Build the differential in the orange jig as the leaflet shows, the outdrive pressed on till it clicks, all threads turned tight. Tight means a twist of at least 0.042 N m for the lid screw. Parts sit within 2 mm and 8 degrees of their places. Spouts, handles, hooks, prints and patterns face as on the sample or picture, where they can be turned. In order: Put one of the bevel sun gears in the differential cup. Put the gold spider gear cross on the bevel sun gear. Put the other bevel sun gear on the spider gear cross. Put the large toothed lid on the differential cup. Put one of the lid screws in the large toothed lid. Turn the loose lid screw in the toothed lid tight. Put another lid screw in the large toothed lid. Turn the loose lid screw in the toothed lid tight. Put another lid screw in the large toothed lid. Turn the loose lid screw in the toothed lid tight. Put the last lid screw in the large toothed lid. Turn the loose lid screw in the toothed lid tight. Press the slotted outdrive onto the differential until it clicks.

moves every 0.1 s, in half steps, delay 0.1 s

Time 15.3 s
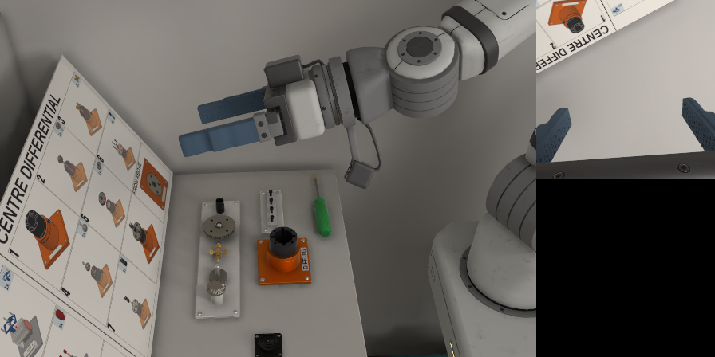C540 R478600385403524495496464407110e613562433

hold
R500504500
R500516500e500516500
R500532500e500534500
R500546500e500544500
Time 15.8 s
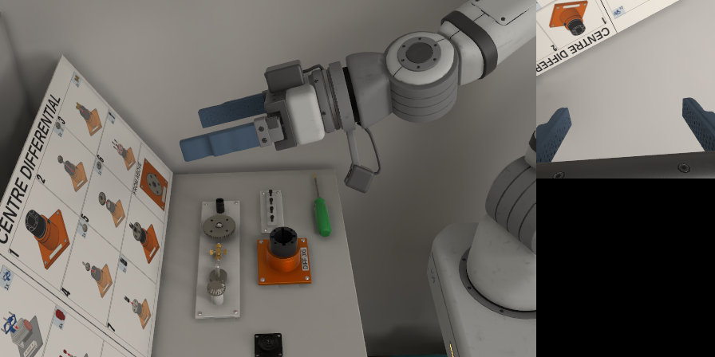C540 R478603385403524495496464407110e613565433

R500552500e497542499
R500552500e497542499
R500544500e500542500
R500540500e500542500
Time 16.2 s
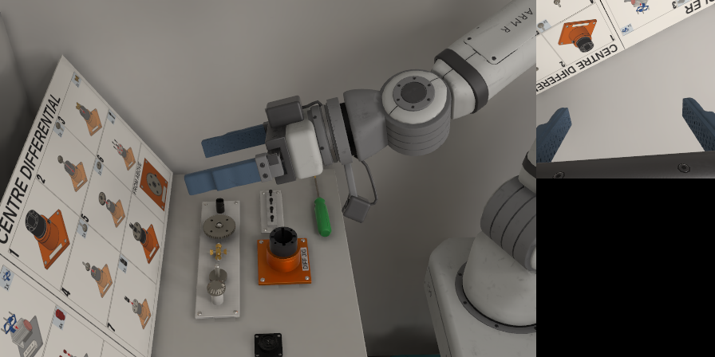C540 R478614385403524495496464407110e613574432

R500540500e500542500
R500540500e500542500
R500540500e500542500
R500532500e503542501
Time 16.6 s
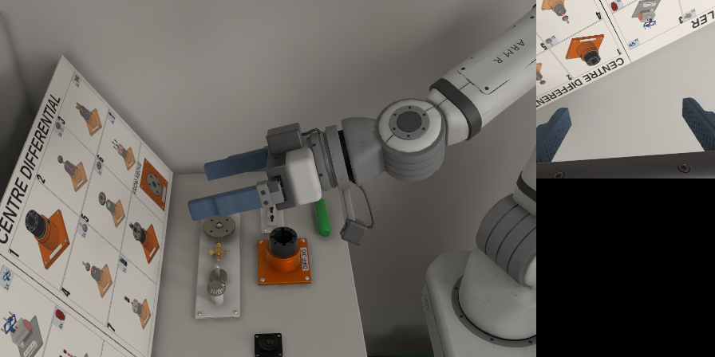C540 R478623385403524495496464407110e613583433

R500518500e503532501
hold
hold
hold
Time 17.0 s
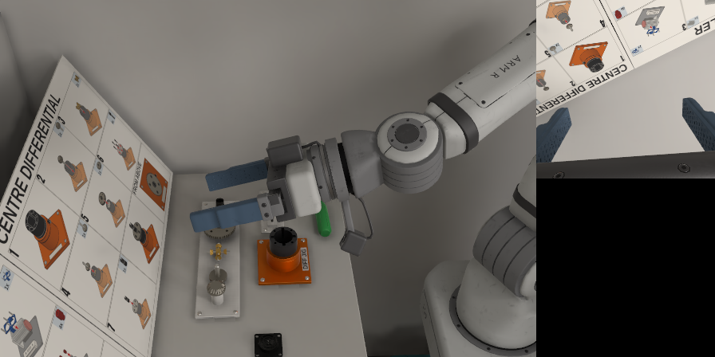C540 R478625385403524495496464407110e613587433

hold
R496504506501502497500
R492508514500506496500
R485516523502512493500
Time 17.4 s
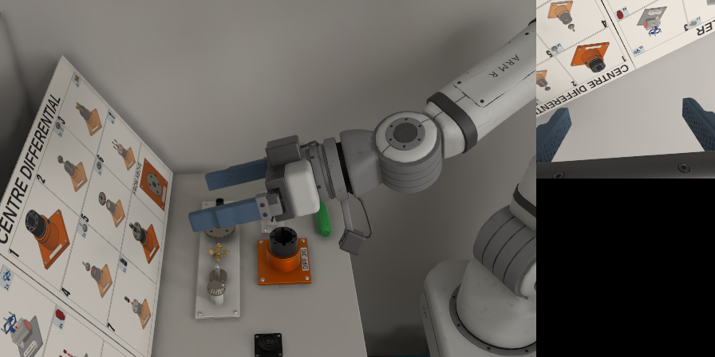C540 R477626386403526497494464407110e612587432

R479524534505516490500
R473534542504520483500
R474542551505524479500
R477548552506526476500
